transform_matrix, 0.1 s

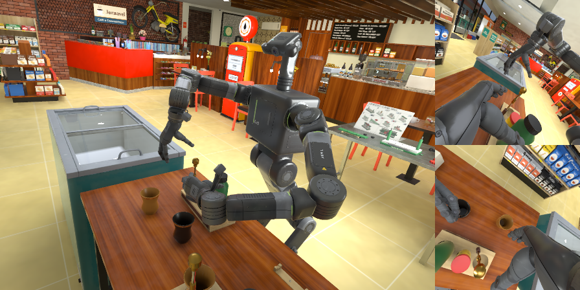R 444 -4 271, -51 -9 -86, 86 -2 -51, 96, tips 15 -13 123, 21 105 124, 4 106 126, -13 107 122, -28 101 104. L 399 185 241, -65 -68 -34, -71 70 -4, 96, tips 15 12 123, 21 -105 124, 4 -106 125, -13 -107 122, -27 -101 104. Base. Camera 705 893 703, -40 -83 -38, -91 39 10
right matrix: -0.033 0.862 -0.505 0.444 0.996 -0.017 -0.093 -0.004 -0.088 -0.506 -0.858 0.271; gripper: 0.096; thumb: 0.015 -0.013 0.123; index: 0.021 0.105 0.124; middle: 0.004 0.106 0.126; ring: -0.013 0.107 0.122; little: -0.028 0.101 0.104
left matrix: -0.267 -0.708 -0.654 0.399 -0.210 0.705 -0.678 0.185 0.941 -0.044 -0.336 0.241; gripper: 0.096; thumb: 0.015 0.012 0.123; index: 0.021 -0.105 0.124; middle: 0.004 -0.106 0.125; ring: -0.013 -0.107 0.122; little: -0.027 -0.101 0.104
base: 0.000 0.000 0.000

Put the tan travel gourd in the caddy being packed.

right matrix: -0.259 0.808 -0.529 0.460 0.966 0.211 -0.151 -0.007 -0.011 -0.550 -0.835 0.271; thumb: 0.015 -0.012 0.123; index: 0.021 0.106 0.125; middle: 0.004 0.107 0.126; ring: -0.012 0.107 0.122; little: -0.028 0.104 0.103
left matrix: -0.262 -0.720 -0.642 0.399 -0.213 0.692 -0.690 0.197 0.941 -0.044 -0.334 0.241; thumb: 0.015 0.013 0.123; index: 0.021 -0.106 0.124; little: -0.028 -0.105 0.102
